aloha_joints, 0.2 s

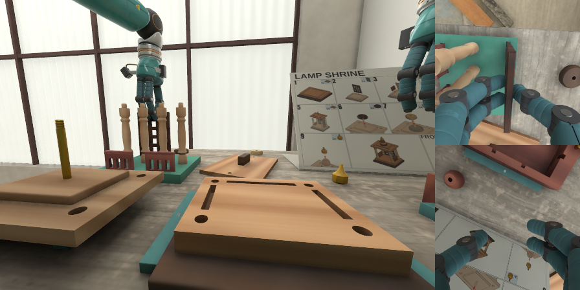R joints 130 112 -83 116 111 -99 -70, 399 -404 151, 0 0 -100, -22 98 0, 45, tips 0 -32 145, 12 30 146, -12 30 146. L joints 139 39 -103 47 -60 91 19, 657 108 140, 0 1 -100, 97 -26 0, 4, tips 0 12 146, 12 -9 147, -12 -9 147. Torso joints 355. Base. Camera 183 -13 116, 98 -14 -14, -14 -99 0
[2.418, 0.675, -1.794, 0.818, -1.054, 1.589, 0.335, 0.03, 0.000, 0.012, 0.146, 0.012, -0.009, 0.147, -0.012, -0.009, 0.147, 2.265, 1.957, -1.447, 2.020, 1.934, -1.734, -1.214, 0.35, 0.000, -0.032, 0.145, 0.012, 0.030, 0.146, -0.012, 0.030, 0.146, 0.355, 0.000, 0.000, 0.000]

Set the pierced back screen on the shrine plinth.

[2.417, 0.675, -1.794, 0.820, -1.054, 1.588, 0.336, 0.00, 0.000, -0.017, 0.128, 0.012, 0.013, 0.135, -0.012, 0.013, 0.135, 2.265, 1.958, -1.447, 2.021, 1.934, -1.735, -1.214, 0.36, 0.000, -0.032, 0.145, 0.012, 0.030, 0.146, -0.012, 0.030, 0.146, 0.355, 0.000, 0.000, 0.000]
